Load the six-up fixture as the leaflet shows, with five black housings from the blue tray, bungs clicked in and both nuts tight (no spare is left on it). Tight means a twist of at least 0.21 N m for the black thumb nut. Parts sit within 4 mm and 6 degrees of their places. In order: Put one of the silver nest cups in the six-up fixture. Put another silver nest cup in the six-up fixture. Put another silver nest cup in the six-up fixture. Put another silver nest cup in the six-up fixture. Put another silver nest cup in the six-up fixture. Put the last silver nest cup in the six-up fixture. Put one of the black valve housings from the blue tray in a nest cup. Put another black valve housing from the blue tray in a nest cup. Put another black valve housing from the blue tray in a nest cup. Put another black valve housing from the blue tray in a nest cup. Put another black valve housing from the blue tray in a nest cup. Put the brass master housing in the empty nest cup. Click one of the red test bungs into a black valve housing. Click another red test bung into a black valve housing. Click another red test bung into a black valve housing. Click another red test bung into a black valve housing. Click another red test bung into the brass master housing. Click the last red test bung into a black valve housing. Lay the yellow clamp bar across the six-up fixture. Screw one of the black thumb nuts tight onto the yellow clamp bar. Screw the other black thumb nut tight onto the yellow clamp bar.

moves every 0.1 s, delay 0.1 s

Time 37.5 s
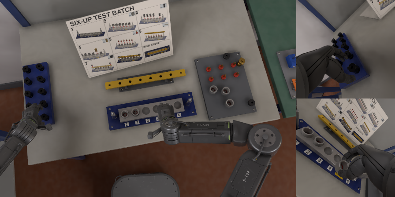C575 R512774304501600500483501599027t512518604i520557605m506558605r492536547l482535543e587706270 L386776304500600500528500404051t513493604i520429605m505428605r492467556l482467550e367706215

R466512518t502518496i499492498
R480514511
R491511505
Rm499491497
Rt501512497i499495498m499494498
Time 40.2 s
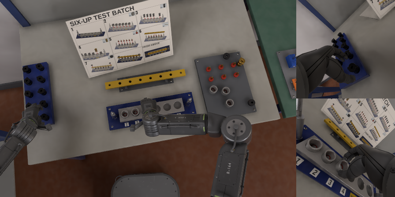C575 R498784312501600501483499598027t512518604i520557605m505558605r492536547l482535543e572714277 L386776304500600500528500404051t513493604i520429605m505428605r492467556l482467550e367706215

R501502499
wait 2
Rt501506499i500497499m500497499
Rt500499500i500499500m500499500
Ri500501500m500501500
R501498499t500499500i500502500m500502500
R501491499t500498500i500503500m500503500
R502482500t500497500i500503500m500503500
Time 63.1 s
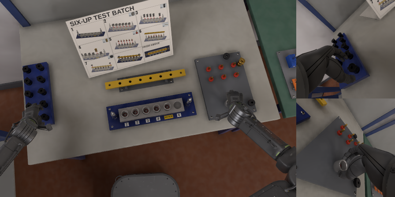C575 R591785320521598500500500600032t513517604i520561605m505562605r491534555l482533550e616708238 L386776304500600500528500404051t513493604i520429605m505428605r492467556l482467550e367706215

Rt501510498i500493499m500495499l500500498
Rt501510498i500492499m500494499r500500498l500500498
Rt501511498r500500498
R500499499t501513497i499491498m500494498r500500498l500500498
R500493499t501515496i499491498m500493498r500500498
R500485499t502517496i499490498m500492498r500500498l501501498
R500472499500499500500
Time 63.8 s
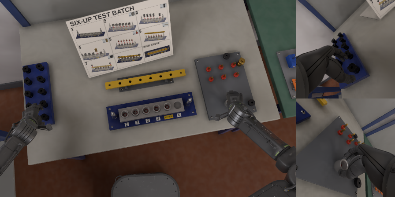C575 R591785320521598500500500600027t512520604i520560605m505559605r492534551l482533546e616708238 L386776304500600500528500404051t513493604i520429605m505428605r492467556l482467550e367706215

R500460499t502518496r500501498l500501498
R499448499500498500500
R495439499500497500500
R483437499500496500500e501484495
R469441498500496500500t502517495r500501499
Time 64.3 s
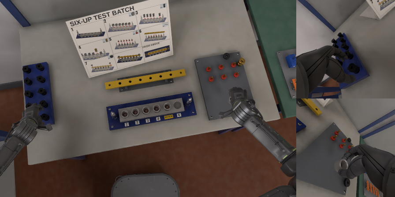C575 R591770320521598501499500600027t512520605i521560605m506559605r492535548l482535543e619705233 L386776304500600500528500404051t513493604i520429605m505428605r492467556l482467550e367706215

R452454497499496500500
R439467497499496500500t502516496
R431480497499496500500t502515496r500501499
R428489496500496500500t502516496e475483540
R426497496500495500500e470483543
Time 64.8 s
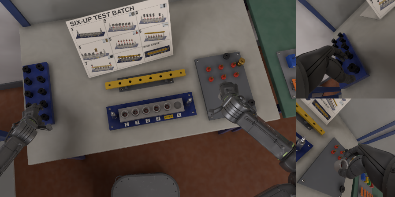C575 R573753320521598501493500600027t513520604i521560605m506559605r492536547l482535543e615698239 L386776304500600500528500404051t513493604i520429605m505428605r492467556l482467550e367707215

R426502496500495500500
R428510496500496500500
R431520496500496500500
R443535496500496501500
R456547497500496501500e469519532
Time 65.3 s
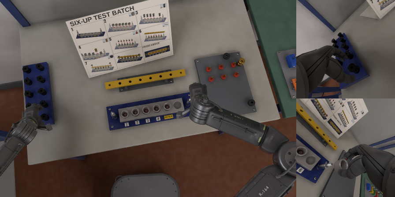C575 R542756319522598502487501599027t513520604i521560605m506559605r492536547l482535543e599695260 L386776304500600500528500404051t513493604i520429605m505428605r492467556l482467550e367707215

R474554497500497501500e477523523
R487553498501497501500e485525515
R496545498e490523509
R500535498 Le500499501
R501521499
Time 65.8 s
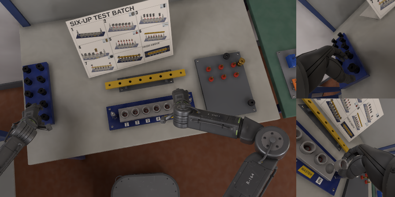C575 R533773319521598503484500599027t513520604i521560605m506559605r492536547l482535543e593702266 L386777304500600500528500404051t513493604i520429605m505428605r492467556l482467550e367707215

R501510499500499500500
hold
hold
R501500499
hold
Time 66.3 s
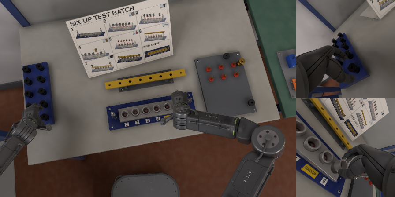C575 R533779318521598503482500598027t513520604i521560605m506559605r492536547l482535543e592704267 L386776304500600500528500404051t513493604i520429605m505428605r492467556l482467550e367706215

hold
hold
hold
R502499499
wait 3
R502502498500500501500
R502504497500500502500t503516496
R502507497
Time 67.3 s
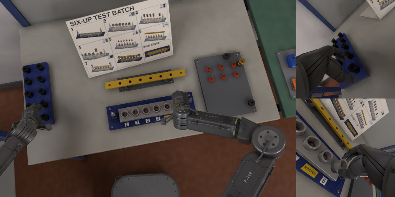C575 R533779318521598503482500598027t513520604i521560605m506559605r492536547l482535543e593704267 L386776304500600500528500404051t513493604i520429605m505428605r492467556l482467550e367706215

R502507498
R502507498
R501507499
R501507499
R500507499
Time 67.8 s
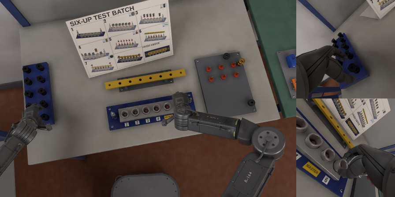C575 R534782318519598503482500598027t514520605i521560605m506559605r492536547l482535543e593706266 L386776304500600500528500404051t513493604i520429605m505428605r492467556l482467550e367706215

R501507499
R501507499
R501505499
Rt500516496m500494498
hold
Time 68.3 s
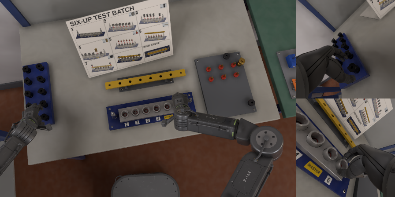C575 R534785318519598503482500598027t514520605i521560605m506559605r492536547l482535543e593708266 L386776304500600500528500404051t513493604i520429605m505428605r492467556l482467550e367706215

hold
Rt500508498i499495499m500497499 L502505501501498500500t500494500i500505500m500506500
Rt501500500i500500501m500499500 L504510502501497500500t500488500i500510500m500511500
Rt500499500i500501500m500501500 L504513502t500488500i500512500m500512500
R501500499t500499500i500502500m500502500 L503513501t500489500i500512500m500512500
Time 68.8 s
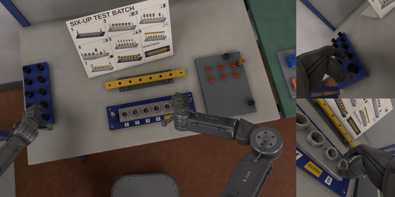C575 R533785318519598504482500598029t514518605i520561606m506559605r492536547l482535543e593708267 L386778304500600500530500405038t513486605i520435606m505436605r492467556l482467550e367706216

R501492499t500498500i500502499m500503500 L501510499t500499500i500502500m500501500
R501482498t500498500i500503500m500503500 L501507499t500494499i500504499m500503499r500500498l500500499
R501468498t500492500i500508500m500508500r500499503l500500501 Lt500500499m500501500r500499500l501500500
R501455498t499490500i500509500m500510500l501499504 Lt500494499i500506499m500505499r500500499l500500499
R502443499500501502500r500498506e509472491 Lt501489498i499507499m500507499r500500498l500500498
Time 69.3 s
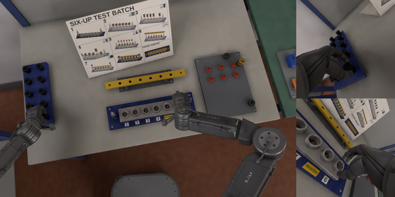C575 R534779318519598504482500598040t514513605i521566606m506566605r492536548l482535544e594706266 L387782304500600501531501405024t513479604i520443605m505442605r492466555l482467550e368707218

R505434500500502503500r500500504l500499502e512468487 Lt501486497i499507499m500507498l500500498
R516433501500503505500l500500501e519469479 Lr500500497l501500498
R531437503499504506500r500500502l500500501 L500499499t501485496i499508498m499508497l501499498
R548450505499505507500i499500500 L500492499r500500498
R562465507499505507500l500500501 L501484499r500500498l500500498
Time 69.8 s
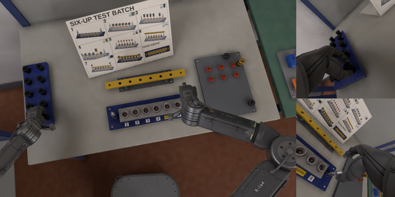C575 R539755319514599503486499599052t513507605i521571605m506572605r492535553l482533547e600695259 L387782304500600501531500405021t513478604i520445605m505444605r492466552l483467547e368707218

R571478508499505507500r500500501l500500501 L501470499500502500500
R575487508499505507500l500500501 L501457499500505500500r500500498l500500498
R574492508499504507500l500500501 L501443499500510500500
R570495508500504506500r500499501l500500501 L505433499500515500500
R560496507500503505500 L516432499500519500500m501507498r500499498l500499499
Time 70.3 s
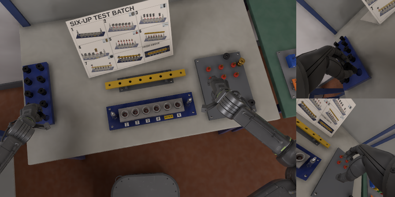C575 R568747322503600501493500600052t513507605i520571605m506572605r492534555l482533549e616698239 L387765304500600501523501403021t513478604i520445605m504445605r492466549l482466544e366705212

R549497505500503503500l501499501e509503481 L531436500500521500500
R532498503500502502500 L549448501500522500500
L562461502500523500500
L571474502499524500500
L576484501499525500500t501486496r499499499l500499499e509483533
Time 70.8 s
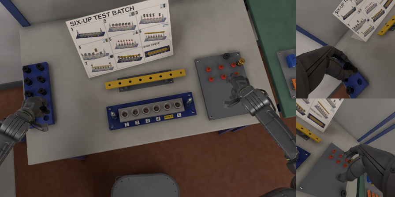C575 R581746324500600500495500600052t513507605i520571605m506572605r492533556l482532550e618699234 L405745305500600501494501400021t513478604i520445605m506444605r492466548l482465544e367702215

L579490501500525499500e512482537
L580494501500526499500
L580498502500526499500
L580501502500525499500
L580504502500525499500
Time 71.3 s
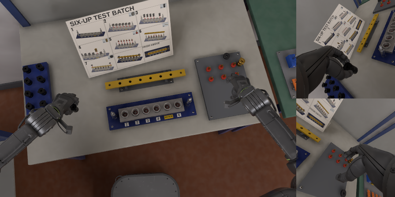C575 R581747324500600500495500600052t513507605i520571605m506572605r492533556l482532550e618699234 L435743306500600500461500408021t513478604i520445605m506444605r491465547l482464543e373695231

L580506501500525499500e532490551
L579512501500524499500e536493551
L576519501500524499500e539497550
L568532501500523499500
L557544501500521499500
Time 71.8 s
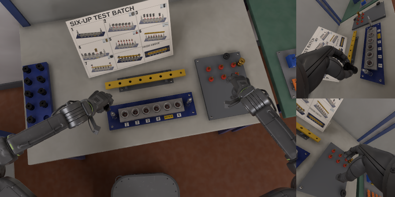C575 R581747324500600500495500600052t513507605i520571605m506572605r492533556l482532550e618699234 L462747307500600500436500423021t513478604i520445605m506444605r491465547l482464543e384693247

L538553500500519499500
L521555499501516499500
L509548498501511499500
L503538498501507499500
L501524498
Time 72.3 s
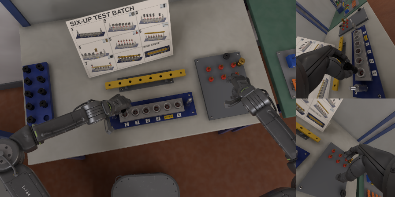C575 R581747324500600500495500600052t513507605i520571605m506572605r492533556l482532550e618699234 L475767308500600500420500440021t513478604i520445605m506444605r491465547l482464543e393702258

hold
hold
Lt502486496i499507498m499507497r500499500
hold
hold
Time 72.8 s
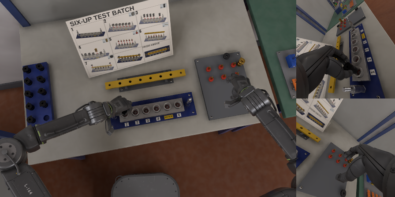C575 R581747324500600500495500600052t513507605i520571605m506572605r492533556l482532550e618699234 L475770308500600500419500441021t513478604i520445605m505445605r491464547l482464543e394704259

hold
hold
R498499499 L499500498
L498500498
Le500497500
hold
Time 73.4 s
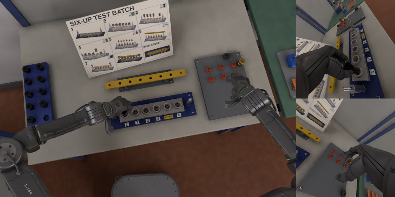C575 R581747324500600500495500600052t513507605i520571605m506572605r492533556l482532550e618699234 L475770308500600500419500441020t513478604i520445605m505445605r491464547l482464543e394704258

hold
R499499498
hold
hold
L500502499500502500500
R499499499 L500505499499504499500
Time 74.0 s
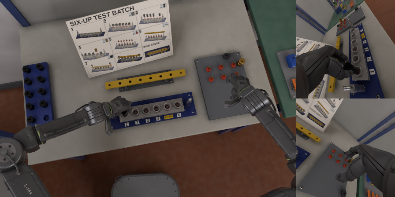C575 R581747324500600500495500600052t513507605i520571605m506572605r492533556l482532550e618699234 L474771308500600500419500441020t513478604i520445605m505445605r491464547l482464543e394704259

L500507499
L500508498
L499507498
L499507498
L499507499
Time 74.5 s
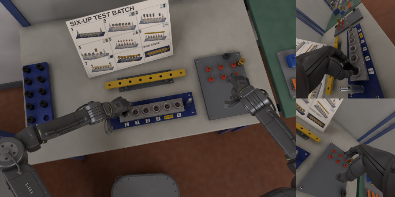C575 R581747324500600500495500600052t513507605i520571605m506572605r492533556l482532550e618699234 L475773308501600499417500444020t513478604i520445605m505445605r491464547l482464543e394705259

L500508499t500486496m500507497
L500509499
L500509499
L499509499
L499509499
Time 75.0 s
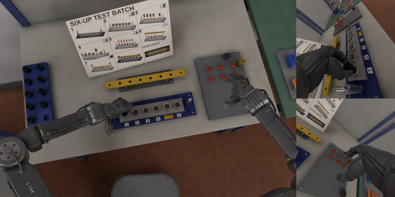C575 R581747324500600500495500600052t513507605i520571605m506572605r492533556l482532550e618699234 L475777308501600499417500444020t513478604i520445605m505445605r491464547l482464543e395707259

hold
hold
hold
L500501498500498500500
L500501499500496500500
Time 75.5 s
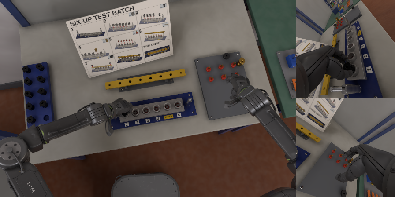C575 R581747324500600500495500600052t513507605i520571605m506572605r492533556l482532550e618699234 L475778308501600499417501444020t513478604i520445605m505445605r491464547l482464543e395708259

L500501499500496500500
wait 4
L499500499t501489498i499505499m500505499
Lt500496500i500502500m500502500
L500499499t500501500i500499500m500499500
L500498499t500501500i500499500
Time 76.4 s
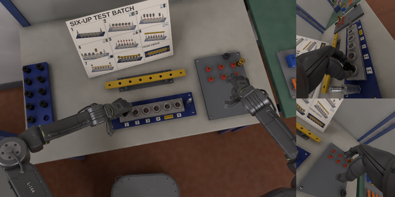C575 R581747324500600500495500600052t513507605i520571605m506572605r492533556l482532550e618699234 L475778308501600499419500441022t512480605i520445605m505444605r491464547l482464543e395708259

L500492499t500502500i500498500m500498500
L499483498t500502500i500497500m500497500
L499470498500499500500t500505500i500493500m500494500r500501501l500501501e498482498
L497460499500497500500t500510500i500488500m500489500l500502504
L484455502500495500500t501511500i500487500m500488500r500502505l500501503
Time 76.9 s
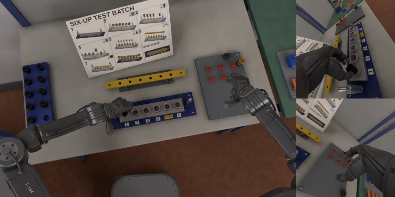C575 R581747324500600500495500600052t513507605i520571605m506572605r492533556l482532550e618699234 L475773308501600499420500440031t512484605i520440605m505440605r491465547l481465543e394706259

L469455505500493500500r500501504l501501505
L451463508500492500500m500495500l500500503
L440472510500492500500t500501500r500500502
L432481512500491500500r500500502l500500501e471495466
L429487513500491500500
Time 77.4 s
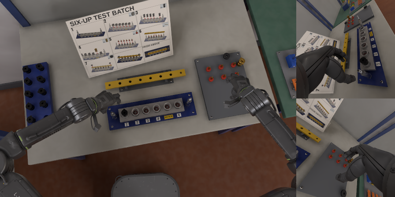C575 R581747324500600500495500600052t513507605i520571605m506572605r492533556l482532550e618699234 L460758311501600500426501433052t513493605i520429605m505429605r491466552l481466548e386699251

L428491513500490500500r500500502l501500501
L428493513500490501500r500500502
L427495513500490501500
L427496513500489501500l500501501
L427498513500489501500e490504483
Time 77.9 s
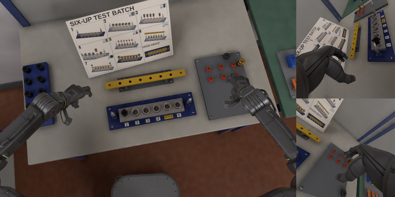C575 R581746324500600500495500600052t513507605i520571605m506572605r492533556l482532550e618699234 L432755316501600500435501424052t513493605i520429605m505429605r491466555l482466549e377700238

L427499513500489501500e492502485
L427501513500489501500
L428502513500489501500
L428504513500490500500
L428505514500490501500
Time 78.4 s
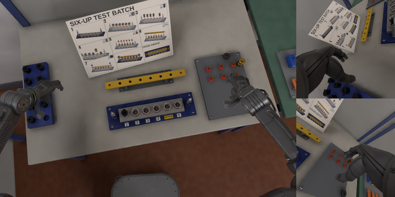C575 R581746324500600500495500600052t513507605i520571605m506572605r492533556l482532550e618699234 L401755323501600500448500414052t513493605i520429605m505429605r491466555l482467550e373703232

L428508513500490501500
L429512513501490501500
L432519512501490501500e508511518
L438527511501491501500e512514522
L453536509500492501500e514517524
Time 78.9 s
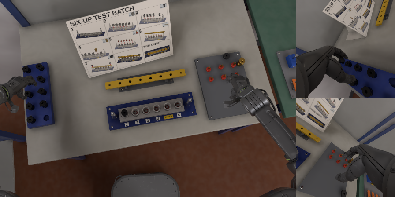C575 R581746324500600500495500600052t513507605i520571605m506572605r492533556l482532550e618699234 L376760328501600500459500409052t513493605i520429605m505429605r491466555l482467550e374706234

L470543505500493501500
L485541502
L494535501501497501500
L499523500501498501500
hold
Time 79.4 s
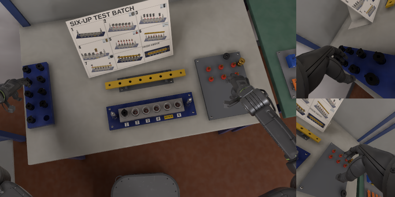C575 R581746324500600500495500600052t513507605i520571605m506572605r492533556l482532550e618699234 L365775330501600500466500406052t513493605i520429605m505429605r491466555l482467550e378714241

hold
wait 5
L501499498
hold
hold
L501499499
